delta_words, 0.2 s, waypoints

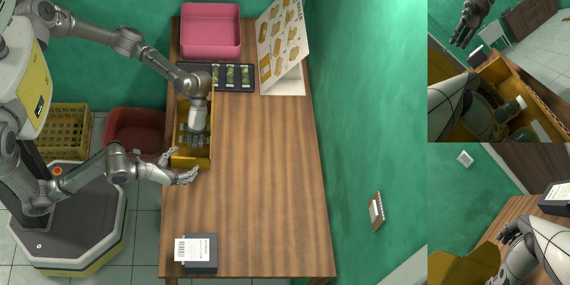R -44 1426 796, 63 22 74, 69 26 -67, 79, tips 11 3 134, 25 98 136, 7 98 136, -12 99 131. L -21 1590 978, 0 100 -9, 3 9 100, 37, tips 14 -23 134, 26 -76 136, 7 -76 135, -11 -76 131. Base. Camera 2418, 3 85 52, 100 -4 0

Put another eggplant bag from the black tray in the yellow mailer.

R right 0 close 1t500500500i500500500m500500500r500500500 L open 6t500502500i499496500m500497500r500497500 B500500500
